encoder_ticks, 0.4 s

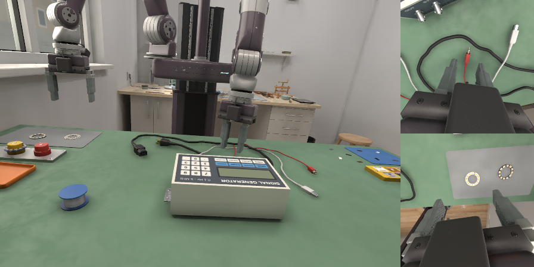R joints 47 20 36 99 0 25 -47, 301 -445 136, 0 0 -100, 0 -100 0, 94. L joints -21 52 14 90 6 18 -23, 476 24 52, 8 -6 -99, -61 -80 0, 38. Torso joints 737. Camera 1002 -168 266, -93 17 -32, 16 98 8
2580,2270,2462,3173,2047,2334,1516,94,1814,2642,2209,3076,2119,2250,1791,38,737

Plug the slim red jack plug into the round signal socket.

2580,2270,2463,3174,2048,2334,1516,94,1816,2698,2222,3039,2131,2219,1777,25,737
